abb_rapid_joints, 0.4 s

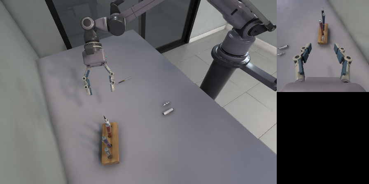R joints 26 59 118 49 95 -92, 617 -102 164, 24 72 -65, 93 -35 -4, 73. Camera 675 265 585, -32 -53 -78, -85 52 -1
MoveAbsJ [25.9,58.6,117.5,48.9,95.3,-91.8], vmax, fine, tool0;
g_MoveTo 73.5;

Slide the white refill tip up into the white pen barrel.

MoveAbsJ [24.7,54.4,112.6,40.6,93.8,-91.7], vmax, fine, tool0;
g_MoveTo 106.0;
